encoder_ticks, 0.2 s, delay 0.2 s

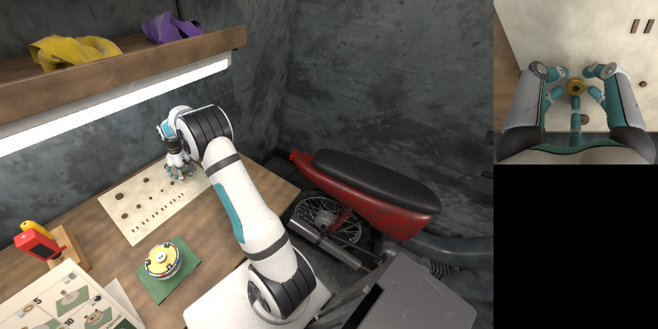R joints 0 44 81 0 55 -48, 690 -4 25, 0 0 -100, 67 74 0, 47, tips 0 -32 147, 30 -10 147, 18 25 147, -19 26 146, -30 -10 147. Torso joints 632. Base. Camera 8 138 731, 56 -43 -71, -61 -79 0
2054,2549,2964,2049,2679,1500,47,0,-32,147,30,-10,147,18,25,147,-19,26,146,-30,-10,147,632,0,0,2048

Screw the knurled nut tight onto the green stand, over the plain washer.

2054,2550,2963,2049,2679,1500,33,0,-23,147,21,-7,147,13,18,147,-13,19,146,-22,-7,147,632,0,0,2048
